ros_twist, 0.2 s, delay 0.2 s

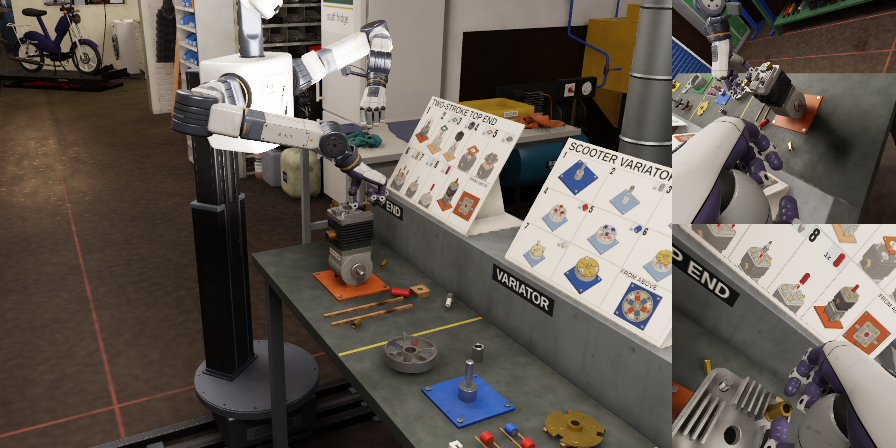R 541 -266 217, 0 -1 -100, 66 75 0, 11, tips 18 28 106, 18 66 108, 7 43 74, -10 41 65, -21 39 59. L 390 93 322, 0 0 -100, -21 98 0, 15, tips 17 -26 106, 17 -68 107, 7 -43 74, -10 -40 66, -22 -40 59. Base. Camera 1137 -1717 787, -40 84 -36, 91 43 -1

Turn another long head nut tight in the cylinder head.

right_twist: {linear: {x: 0.001, y: 0.005, z: -0.002}, angular: {x: -0.02, y: 0.01, z: 1.96}}
right_gripper: {position: 0.012}
right_thumb: {thumb_x: 0.000, thumb_y: 0.000, thumb_z: 0.000}
right_index: {index_x: 0.000, index_y: 0.000, index_z: 0.000}
right_middle: {middle_x: 0.000, middle_y: 0.000, middle_z: 0.000}
right_ring: {ring_x: 0.000, ring_y: 0.000, ring_z: 0.000}
right_little: {little_x: 0.000, little_y: 0.000, little_z: 0.000}
left_twist: {linear: {x: 0.000, y: 0.000, z: 0.000}, angular: {x: 0.00, y: 0.00, z: 0.00}}
left_gripper: {position: 0.015}
left_thumb: {thumb_x: 0.000, thumb_y: 0.000, thumb_z: 0.000}
left_index: {index_x: 0.000, index_y: 0.000, index_z: 0.000}
left_middle: {middle_x: 0.000, middle_y: 0.000, middle_z: 0.000}
left_ring: {ring_x: 0.000, ring_y: 0.000, ring_z: 0.000}
left_little: {little_x: 0.000, little_y: 0.000, little_z: 0.000}
cmd_vel: {linear: {x: 0.000, y: 0.000}, angular: {z: 0.00}}
